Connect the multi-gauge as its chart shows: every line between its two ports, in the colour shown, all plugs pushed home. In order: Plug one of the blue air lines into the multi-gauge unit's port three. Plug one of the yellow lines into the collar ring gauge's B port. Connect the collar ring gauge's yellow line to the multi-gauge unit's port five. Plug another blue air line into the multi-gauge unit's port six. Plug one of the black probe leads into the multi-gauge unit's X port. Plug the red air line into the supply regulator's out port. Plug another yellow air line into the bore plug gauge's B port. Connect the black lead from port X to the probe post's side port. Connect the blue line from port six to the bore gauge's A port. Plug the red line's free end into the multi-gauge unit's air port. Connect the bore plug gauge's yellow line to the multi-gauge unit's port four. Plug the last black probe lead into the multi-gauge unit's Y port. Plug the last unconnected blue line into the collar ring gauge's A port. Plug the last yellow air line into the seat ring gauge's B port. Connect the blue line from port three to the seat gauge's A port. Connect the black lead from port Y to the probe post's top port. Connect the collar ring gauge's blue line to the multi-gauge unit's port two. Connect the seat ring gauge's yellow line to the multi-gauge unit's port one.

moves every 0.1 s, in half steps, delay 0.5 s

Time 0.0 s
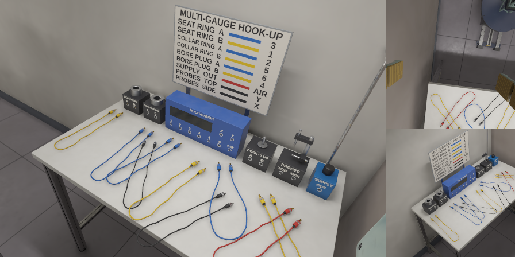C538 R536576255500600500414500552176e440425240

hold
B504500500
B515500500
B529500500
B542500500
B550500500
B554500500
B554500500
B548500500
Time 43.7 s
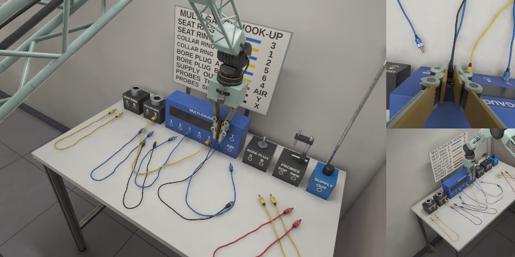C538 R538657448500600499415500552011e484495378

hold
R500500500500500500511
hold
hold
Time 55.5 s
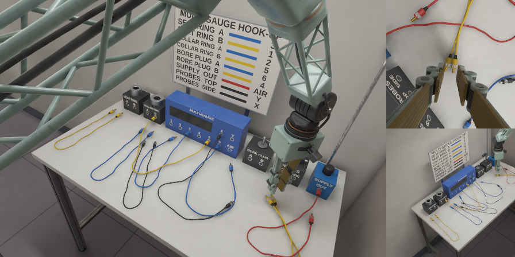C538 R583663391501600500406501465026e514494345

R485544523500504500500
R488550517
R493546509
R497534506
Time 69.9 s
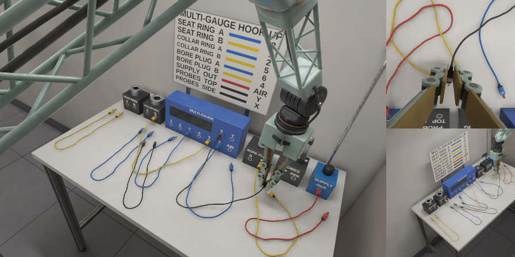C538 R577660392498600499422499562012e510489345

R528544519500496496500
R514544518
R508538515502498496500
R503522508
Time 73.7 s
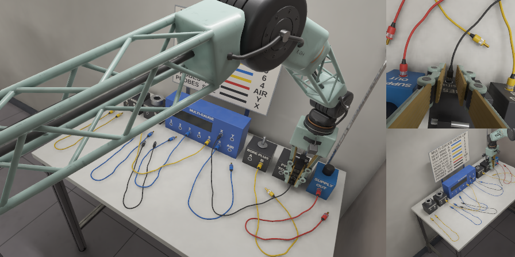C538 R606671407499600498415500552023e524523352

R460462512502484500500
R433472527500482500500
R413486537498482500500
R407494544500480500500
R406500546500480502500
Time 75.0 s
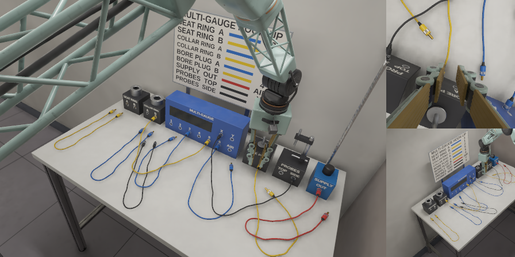C538 R570663423501600500403501524026e505501362

R496498504
hold
hold
R500516486
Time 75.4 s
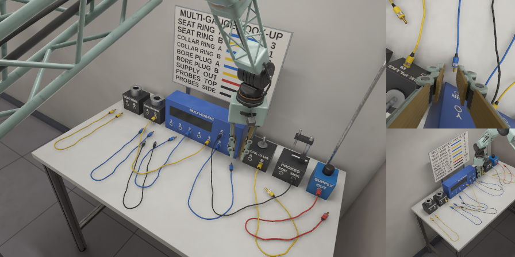C538 R554663430502600500401502514026e495496369

R497532473
R497546473
R494552481
R497550490
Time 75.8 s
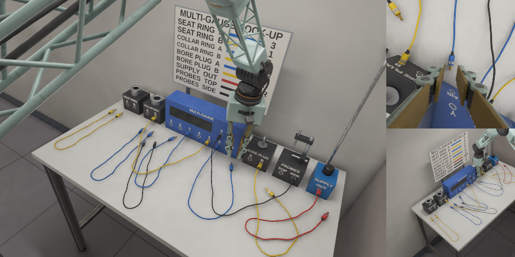C538 R553663431500600500401500513026e495496369

R500540496
R500526500
R498518500
R500508500
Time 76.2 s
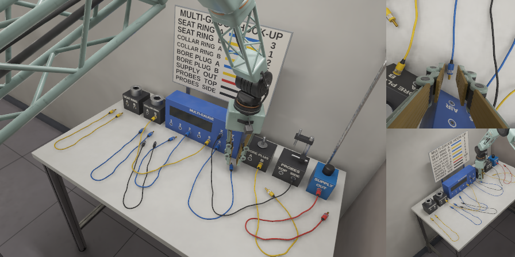C538 R552670426500600500401500513026e497498369

hold
hold
R500500500500500500474
hold
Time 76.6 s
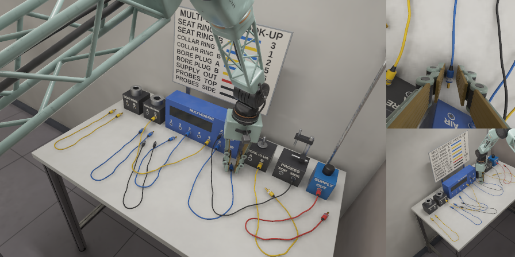C538 R552679425499600500401499513026e499504370

hold
hold
hold
hold
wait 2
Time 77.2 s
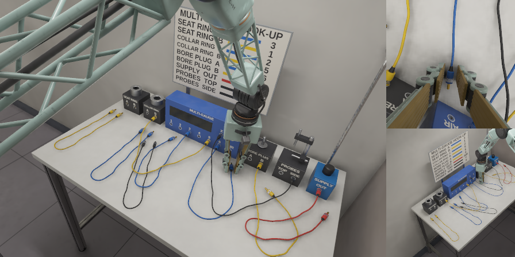C538 R552679425500600500401500513023e499504371

R506486501500510500500
R516472500500520500500
R523466496500526500500
R529474495500530500500
R532482498500532500500
R536490498500532500500
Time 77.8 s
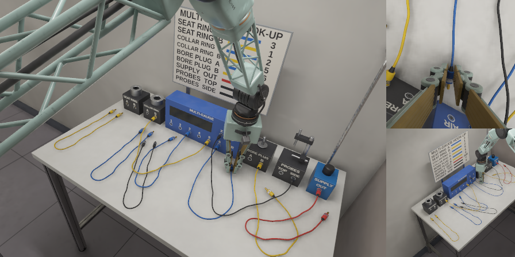C538 R552679425500600500401500513013e499504371

R536498500500528500500
R530504499500522500500
R518504500500512498500
hold
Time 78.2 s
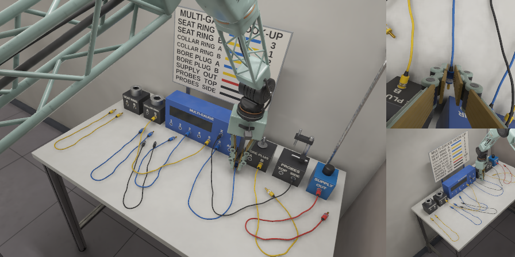C538 R557673425500600500405500531013e500502368

hold
hold
hold
R505498507
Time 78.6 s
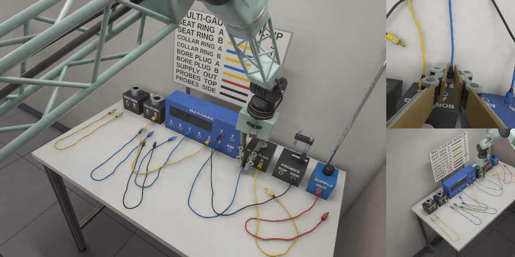C538 R564672425499600500414499551013e504505367

R509500511
R509500513
R507502513
R508500515
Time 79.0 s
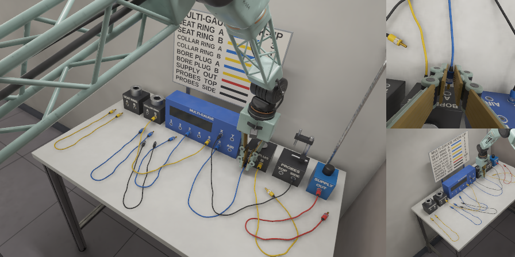C538 R565672424500600500415500552013e504505367

R510500517
R510500517
R510500517
R514500522
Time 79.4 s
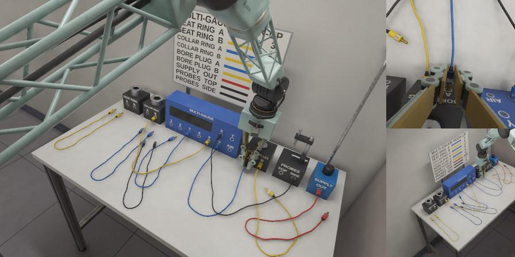C538 R566672426500600500415500552013e504507367

R515500524
R507500511
R504500504
hold
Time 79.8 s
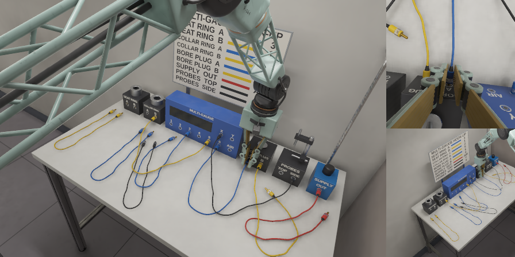C538 R568672429499600499415500552013e504509369

R504498504
hold
hold
R500500500500500500500
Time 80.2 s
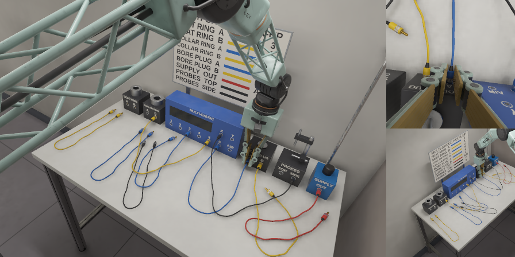C538 R568672430498600498415500552013e505511369

hold
hold
hold
R500500500500500500510
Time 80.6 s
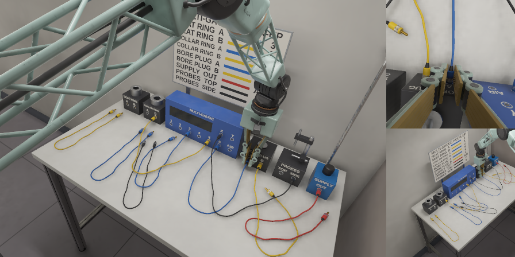C538 R568672430499600499415500552013e505510369

R500500500500500500509
hold
hold
R500492500500502498500
R500474498502506498500
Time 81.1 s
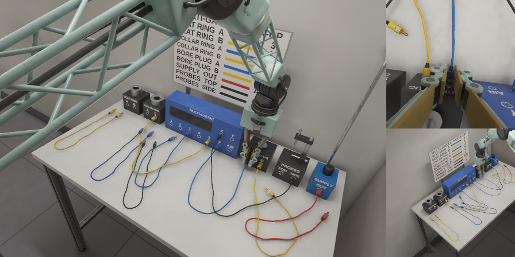C538 R568672430499600499415500552013e505510369

R507460489502508498504
R530458467500510500500
R554470448500512502500
R573484438500512502500
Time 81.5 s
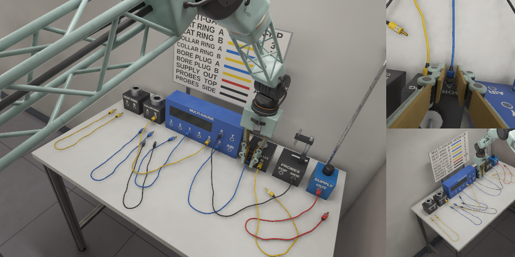C538 R568672430499600499415500552022e505510369

R580498434500510502500
R582504437500508500500
R582500435500508498500
R582500435500510498500
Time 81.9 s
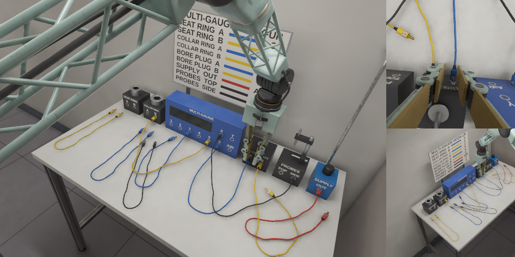C538 R571665427501600500418501557027e504504365

R582502435498510498500
R582502435498508498500
R582498435500508498500
R580502434500510498500
